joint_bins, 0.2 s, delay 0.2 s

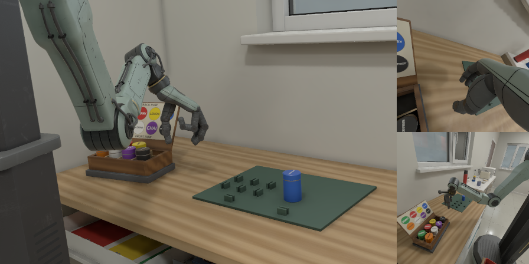R joints -17 25 91 -30 -104 62, 660 92 931, -6 10 -99, 57 -81 -12, 58, tips 19 18 149, 30 94 150, 8 95 150, -14 48 79. Torso joints 692. Base. Camera -542 -577 1274, 87 44 -23, 43 -90 -8

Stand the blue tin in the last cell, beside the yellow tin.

145 119 142 133 131 112 128 128 128 128 128 128 128 128 128 128 128 128 128 128 128 128 128
